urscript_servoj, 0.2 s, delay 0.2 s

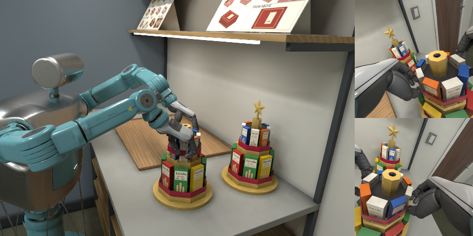R joints 123 36 -86 81 81 -71 62, 679 -152 195, 5 33 -94, 99 -13 0, 15, tips 14 33 124, 21 63 125, 4 63 125. L joints 138 8 -109 71 91 -61 86, 671 -18 194, 9 -34 -94, -97 -23 -1, 18, tips 15 -30 124, 21 -63 125, 4 -63 126. Torso joints 162. Base. Camera 772 -906 568, -14 94 -32, 99 16 3
servoj([2.1538, 0.6286, -1.4977, 1.4189, 1.4159, -1.2324, 1.0859]) # right
rq_move(215) # right
set_thumb([0.014, 0.033, 0.124]) # right
set_index([0.021, 0.063, 0.125]) # right
set_middle([0.004, 0.063, 0.125]) # right
servoj([2.4061, 0.1465, -1.9042, 1.2404, 1.5964, -1.0639, 1.5056]) # left
rq_move(207) # left
set_thumb([0.015, -0.030, 0.124]) # left
set_index([0.021, -0.063, 0.125]) # left
set_middle([0.004, -0.063, 0.126]) # left
set_torso([0.162])
set_base([0.000, 0.000, 0.0000])

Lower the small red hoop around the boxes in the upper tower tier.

servoj([2.1158, 0.6453, -1.5062, 1.4594, 1.3825, -1.2011, 1.1145]) # right
rq_move(213) # right
set_thumb([0.015, 0.032, 0.125]) # right
set_index([0.021, 0.062, 0.125]) # right
set_middle([0.004, 0.062, 0.125]) # right
servoj([2.3795, 0.1548, -1.9213, 1.2823, 1.5516, -1.0345, 1.5576]) # left
rq_move(206) # left
set_thumb([0.018, -0.030, 0.124]) # left
set_middle([0.004, -0.064, 0.125]) # left
set_base([0.000, 0.000, -0.0001])
